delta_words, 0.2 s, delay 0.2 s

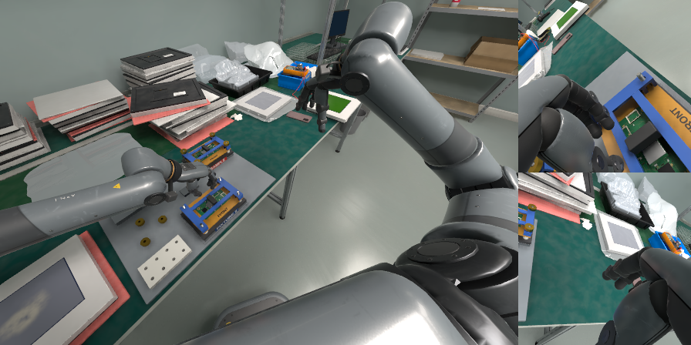R 147 263 441, 0 100 0, -29 0 96, 96, tips 17 -13 122, 29 106 123, 6 107 125, -18 107 121. L -186 484 347, 1 100 4, -69 3 -73, 31, tips 17 -23 123, 26 -70 125, 6 -70 125, -13 -40 67. Base. Camera 597, 0 75 66, 100 0 0

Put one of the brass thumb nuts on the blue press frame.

R right 0 L left 20 up 20 away 20 tipnear 1 ccw 8 open 8t500504500i500496500m500496500r500500500 B500500500
